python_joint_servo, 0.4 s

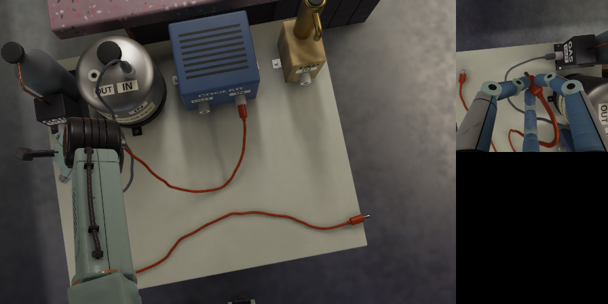R joints -7 31 81 28 54 26, 570 168 199, 8 41 -91, 83 -54 -17, 11, tips 0 -11 145, 14 5 146, -15 5 146. Torso joints 251. Base. Camera 419 -118 1096, 12 -2 -99, -17 -99 0
arm.servo_j([-0.118, 0.544, 1.420, 0.488, 0.942, 0.450])
arm.gripper.move(0.011)
arm.move_thumb(0.000, -0.011, 0.145)
arm.move_index(0.014, 0.005, 0.146)
arm.move_middle(-0.015, 0.005, 0.146)
torso.move(0.251)
base.move(0.000, 0.000, 0.000)

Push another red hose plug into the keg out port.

arm.servo_j([-0.180, 0.562, 1.205, 0.089, 0.901, 0.540])
arm.gripper.move(0.000)
arm.move_thumb(0.000, -0.002, 0.140)
arm.move_index(-0.005, -0.003, 0.135)
arm.move_middle(0.004, -0.001, 0.136)
